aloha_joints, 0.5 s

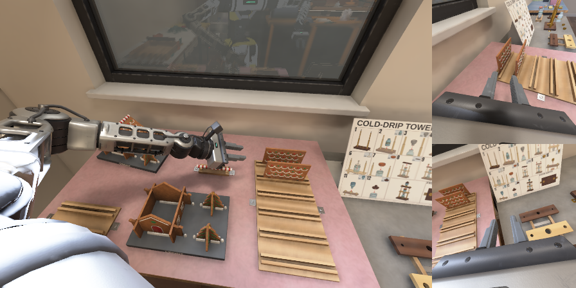R joints 69 90 -101 127 13 -23 -112, 434 -306 183, 78 26 -57, 32 -95 0, 28. L joints 53 62 -85 99 -35 1 -96, 521 190 132, 67 -61 -42, -74 -62 -28, 28. Torso joints 465. Base. Camera 112 43 565, 63 38 -68, 51 -86 0
[0.922, 1.083, -1.487, 1.734, -0.616, 0.015, -1.670, 0.26, 1.212, 1.570, -1.758, 2.224, 0.232, -0.398, -1.952, 0.26, 0.465, 0.000, 0.000, 0.000]

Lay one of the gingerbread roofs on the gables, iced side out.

[1.160, 0.723, -1.635, 1.114, -0.627, 0.567, -1.514, 0.26, 1.212, 1.570, -1.758, 2.224, 0.230, -0.396, -1.950, 0.26, 0.465, 0.000, 0.000, 0.000]
